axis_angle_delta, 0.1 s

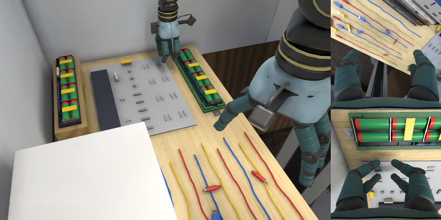R 170 -534 57, 0 1 -100, 50 87 0, 22, tips 18 -19 131, 19 19 131, -19 19 131, -19 -19 131. L 457 -85 268, 0 0 -100, 0 -100 0, 112, tips 19 66 131, 19 -66 131, -19 -66 131, -19 66 131. Base. Camera 716 -43 561, -51 -46 -73, -68 73 0

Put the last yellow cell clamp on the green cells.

right position: 4.6 -6.5 -0.1; rotation: -0.65 -0.15 -0.75 0.7; gripper: 2.2; thumb: 0.0 0.1 0.0; index: 0.0 0.0 0.0; middle: 0.0 0.0 0.0; ring: 0.0 -0.1 0.0
left position: 0.0 0.0 0.0; rotation: 0.14 0.99 0.02 0.1
base: 0.0 0.0 0.0
